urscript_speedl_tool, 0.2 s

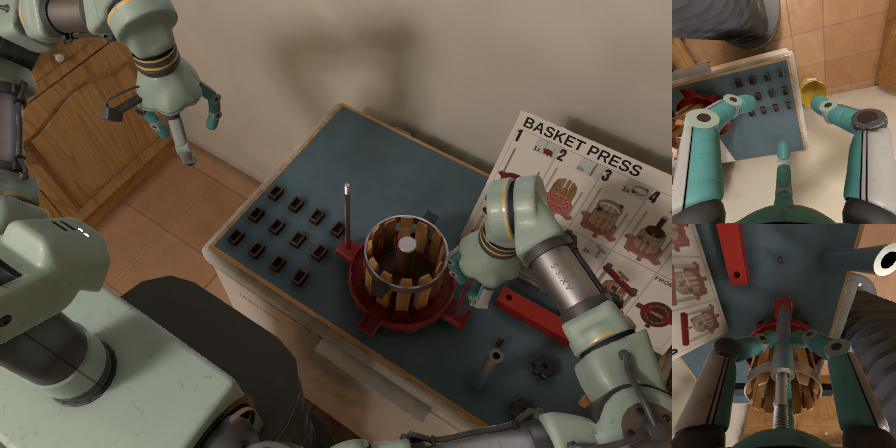R 204 804 375, -4 100 3, -90 -2 -43, 19, tips 0 -16 146, 13 8 146, -17 9 147. L -254 649 568, 0 100 0, -95 0 30, 71, tips 0 42 147, 38 -22 147, -38 -22 147. Base. Camera 990, -2 85 52, 100 3 0

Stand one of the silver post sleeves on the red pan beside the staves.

speedl(in_tool([0.000, 0.000, 0.000, 0.00, 0.00, 0.00]), a=5) # right
rq_move(210) # right
set_thumb([0.000, -0.018, 0.002]) # right
set_index([0.016, 0.007, 0.001]) # right
set_middle([-0.015, 0.009, 0.002]) # right
speedl(in_tool([0.000, 0.000, 0.000, 0.00, 0.00, 0.00]), a=5) # left
rq_move(158) # left
set_thumb([0.000, -0.013, 0.000]) # left
set_index([-0.017, 0.008, 0.000]) # left
set_middle([0.020, 0.012, 0.000]) # left
set_base([0.000, 0.000, 0.00])
